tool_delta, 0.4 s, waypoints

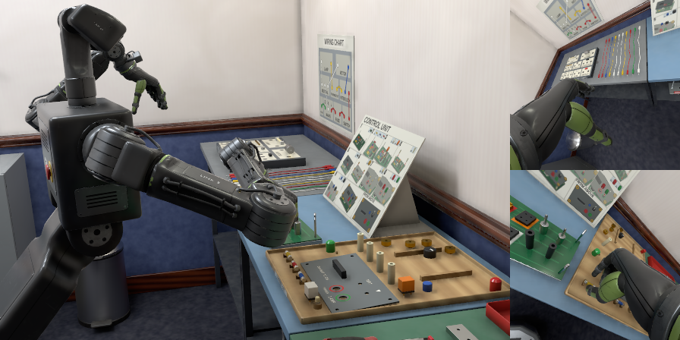R 40 500 1360, -1 100 -2, 98 2 18, 10, tips 15 29 124, 15 64 125, 6 43 75, -10 40 66, -22 39 60. L -351 258 1869, 0 100 -1, -70 -1 -71, 96, tips 15 12 123, 21 -106 124, 4 -106 125, -13 -107 122, -28 -104 102. Base. Camera 579, -1 25 97, 100 5 0

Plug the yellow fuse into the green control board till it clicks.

R501501513500500500499i500501500m500500500l500500500 L500500500500500500500 B500500500
